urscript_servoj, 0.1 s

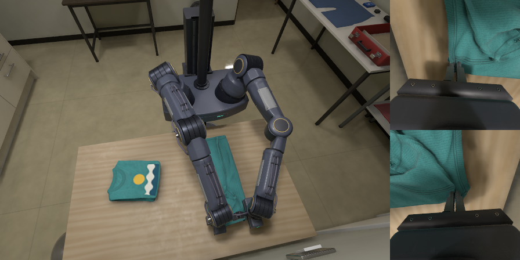R joints -13 87 -19 36 0 61 -78, 659 -75 16, 0 1 -100, 100 -1 0, 3. L joints 7 96 61 34 -87 78 -60, 663 74 16, 1 0 -100, -100 1 -1, 5. Torso joints 579. Base. Camera 740 -195 969, -51 11 -85, 19 98 1
servoj([-0.2323, 1.5207, -0.3293, 0.6321, -0.0086, 1.0575, -1.3552]) # right
rq_move(248) # right
servoj([0.1202, 1.6725, 1.0620, 0.5945, -1.5169, 1.3602, -1.0541]) # left
rq_move(244) # left
set_torso([0.579])
set_base([0.000, 0.000, 0.0000])

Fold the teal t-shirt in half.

servoj([-0.2311, 1.5239, -0.3293, 0.6338, -0.0086, 1.0579, -1.3549]) # right
rq_move(241) # right
servoj([0.1208, 1.6766, 1.0604, 0.5918, -1.5169, 1.3595, -1.0562]) # left
rq_move(241) # left
set_base([0.000, 0.000, -0.0004])
